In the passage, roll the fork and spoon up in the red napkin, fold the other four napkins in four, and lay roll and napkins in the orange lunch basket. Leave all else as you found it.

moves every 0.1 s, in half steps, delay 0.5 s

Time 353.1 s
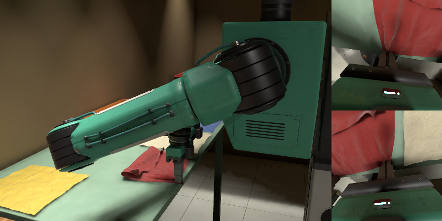C515 R522625532500600500536500593002e568546609 L511625486500600500537500593006e450567416

R479466505497500487500 L475462505495500488500
R477466506496498489500 L472464506496500489500
R475468505496500489500 L470466507496500489500
R475470505496500489500 L470468507496500489500
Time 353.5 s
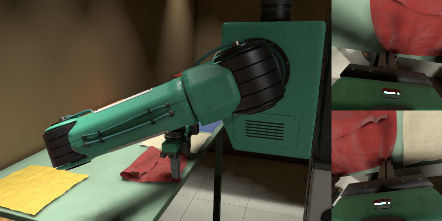C515 R520621533505600497536501593002e566543609 L508620486505600498537500593006e449564414

R472470506496500489500 L468470506496500489500
R474472507496500489500 L466470506496500489500
R471476508496500489500 L466472506496500489500
R471482508496500489500 L465478507496500489500
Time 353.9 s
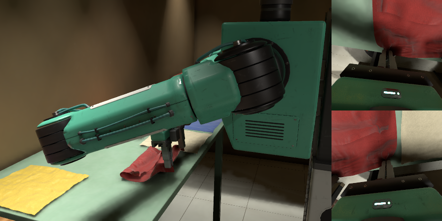C515 R515613535514599494536501593002e563539609 L502612488514599495536500593006e447560412

R471486506496500489500 L464482509495500488500
R470488507496500489500 L464486509495500488500
R470490507496500489500e470496489 L464488509496500489500
R471492510496500489500e468496489 L462490510496500489500e498490508
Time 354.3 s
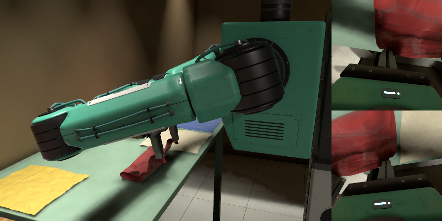C515 R509607537522597491536501593002e559537608 L495606490522597492536500593006e446557410

R469494509495500488500e467500486 L462490510495500488500
R469494509495500487500 L459490511495500488500
R469494509497500487500 L459490511496500489500
R469496509496500489500 L462494510496500489500
